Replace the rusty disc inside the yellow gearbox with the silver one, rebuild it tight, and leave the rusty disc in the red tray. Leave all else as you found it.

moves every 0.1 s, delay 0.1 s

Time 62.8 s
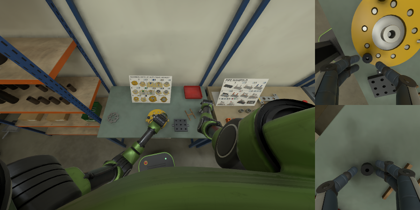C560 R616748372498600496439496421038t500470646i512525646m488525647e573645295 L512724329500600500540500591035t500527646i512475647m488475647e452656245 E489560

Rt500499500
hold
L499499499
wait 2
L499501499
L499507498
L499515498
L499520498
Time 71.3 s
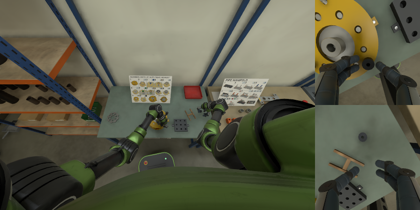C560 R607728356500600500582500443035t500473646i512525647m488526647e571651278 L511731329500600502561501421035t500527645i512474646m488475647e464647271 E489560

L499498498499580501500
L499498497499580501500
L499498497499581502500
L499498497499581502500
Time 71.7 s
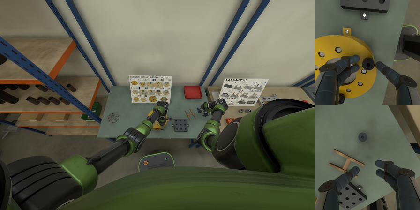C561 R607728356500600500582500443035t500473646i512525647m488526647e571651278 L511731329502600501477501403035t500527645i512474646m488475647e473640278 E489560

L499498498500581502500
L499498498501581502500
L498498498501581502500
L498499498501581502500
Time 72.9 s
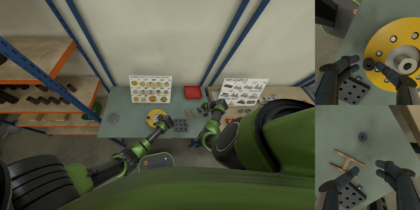C560 R607728356500600500582500443035t500473646i512525647m488526647e571651279 L511731328500600497468503595035t500527645i512474646m488475647e460654251 E489560

L499500501503555498500t500495500i500504500m500505500
L499499502503538498500
L500499501502522499500i500504500m500505500
L499499500t500502500i500504500m500505500
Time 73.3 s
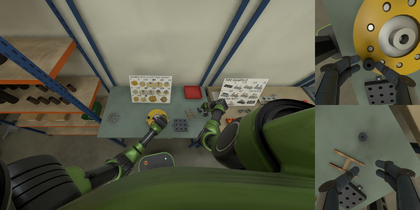C560 R607728356500600500582500443035t500473646i512525647m488526647e571651279 L511731329499600499532501595029t500524645i512477646m488478647e454655246 E489560

Li500504500m500505500
Li500504500m500505500
Lt500501500i500504500m500505500
Li500504500m500505500
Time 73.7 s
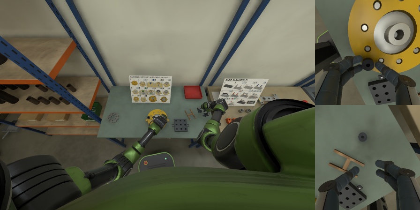C560 R607728356500600500582500443035t500473646i512525647m488526647e571651279 L511731329499600500541500591025t500526646i512483646m488484647e453655246 E489560

Li500504500m500501500
Li500504500
Li500502500m500500499
Lt500493498i500504498m500507497
L500500499500499499500t500481494i500513495m500516494
L500499499500486499500t500471487i500522490m500525489
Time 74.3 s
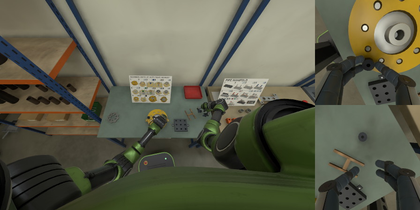C560 R607728356500600500582500443035t500473646i512525647m488526647e571651279 L511731329500600500540500592019t500522645i512486646m488486646e453655246 E489560

L500499499500468500500t500468483i500526487m500528486
L500499499500453500500
L500499499501439500500t500468483i500525487m500528485
L500499499501429501500
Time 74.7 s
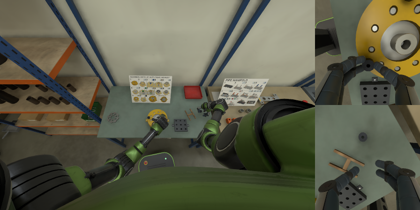C560 R607728356500600500582500443035t500473646i512525647m488526647e571651278 L511732329500600498499502600016t500521644i512488645m488487646e456655248 E489560

L500498499501423501500
L500498500501420501500
L500498500501419501500
L500498500501419502500
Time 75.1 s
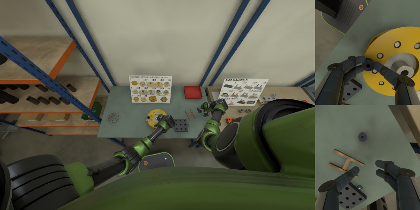C560 R607728356500600500582500443035t500473646i512525647m488526647e571651279 L511732329502600499423502564016t500521644i512488645m488487646e467651258 E489560

L499498500500419502500
L499498500499419502500
R499499499 L499498500499419501500
L498498500499419501500
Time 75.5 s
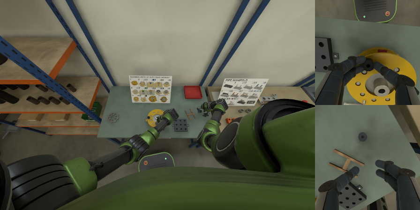C560 R607728356500600500582500443035t500473646i512525647m488526647e571651279 L512732329501600501400502491016t500521644i512488645m488487646e474645268 E489560

L498498499499419501500
L498498499498419501500
L498498499498419500500
L498498499498419499500
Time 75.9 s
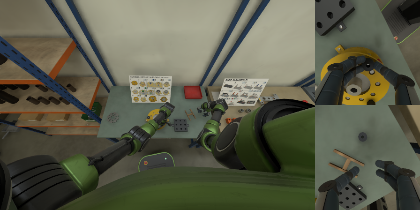C560 R607728356500600500582500443035t500473646i512525647m488526647e571651278 L511732329500600502445501416016t500521644i512488645m488487646e476639278 E489560

L498498498499419499500
L498498498499419499500
L498498498499419499500
L498498497499419498500
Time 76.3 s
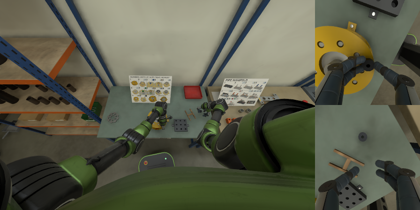C560 R607728356500600500582500443035t500473646i512525647m488526647e571651278 L511731329499600502531502405016t500521644i512488645m488487646e468643276 E489560

L499499497499419498500
L499498497500419498500
L499499497500419498500
L499498497501420498500
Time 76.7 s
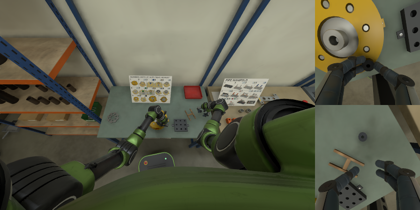C560 R607728356500600500582500443035t500473646i512525647m488526647e571651278 L511731329498600500594502465016t500521644i512488645m488487646e459651263 E489560

L500498497501424498500
L500498497501430498500
L500498498502442498500t500482493i500514494m500517493
L500498498502459498500t500498500i500502500m500502500
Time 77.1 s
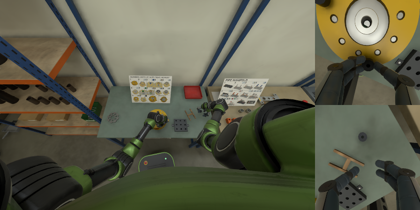C560 R607728356500600500582500443035t500473646i512525647m488526647e571651278 L511731329499600498585502552017t500521644i512488645m488487646e453655248 E489560

L501498498502475499500t500501500i500499500m500499500
Lt500502500i500498500m500498500
Lt500503499i500497499m500497499
Lt500505500i500492500m500492500
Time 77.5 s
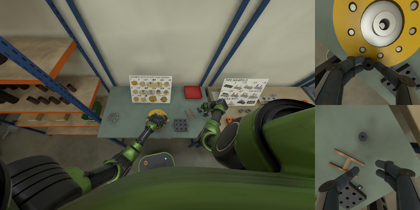C560 R607728356500600500582500443035t500473646i512525647m488526647e571651279 L511731329500600500573501569022t500524644i512484646m488485647e452655247 E489560

Lt500506501i500489500m500490500
L499500499t500503501
L499500499500502499500t500499501i500495500
L498499499500516500500i500499500
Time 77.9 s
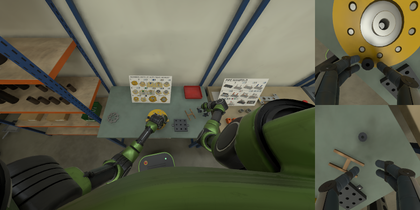C560 R607728356500600500582500443035t500473646i512525647m488526647e571651278 L511731329500600500572500569037t500529645i512474646m488475647e452655246 E489560

L498498499500533500500
L499497499500549500500
L500497500500562499500
L500497500500571499500
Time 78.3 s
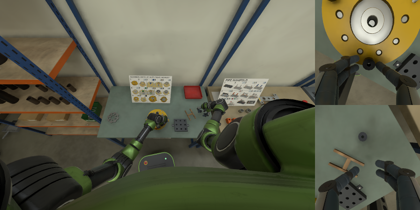C560 R607728356500600500582500443035t500473646i512525647m488526647e571651279 L511731329498600499592502539035t500527645i512474646m488474647e453655248 E489560

L501496501500577498500
L501497500499580498500
L501497500499581499500
L501498499499581499500
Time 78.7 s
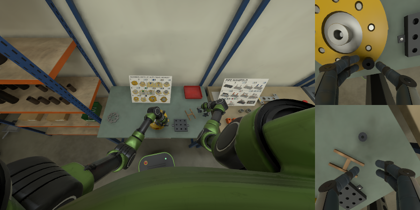C560 R607728356500600500582500443035t500473646i512525647m488526647e571651278 L511731329499600501585501447035t500527645i512474646m488474647e459651263 E489560

L500498499499580500500
L500498498498580501500
L500498498498580501500
L500498498499581501500
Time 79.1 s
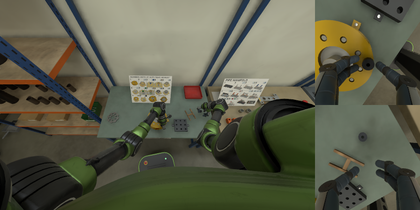C560 R607728356500600500582500443035t500473646i512525647m488526647e571651278 L511731329501600502523501403035t500527645i512474646m488474647e466645273 E489560

L499498498499581501500
L499498497500581502500
L499498497500581502500
L498498497500581502500
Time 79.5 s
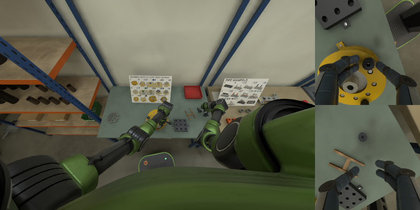C561 R607728356500600500582500443035t500473646i512525647m488526647e571651278 L512730329502600500430502429035t500527645i512474646m488474647e476640277 E489560

L498499498501581502500
L498499498501581502500
L498499499502581502500
L498498499502581501500
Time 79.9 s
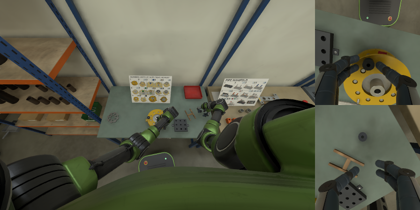C560 R607728356500600500582500443035t500473646i512525647m488526647e571651278 L512730329502600499400502499035t500527645i512474646m488474647e475644270 E489560

L497499499502581501500
L497499499502581501500
L498500499503581500500
L498500499503580500500
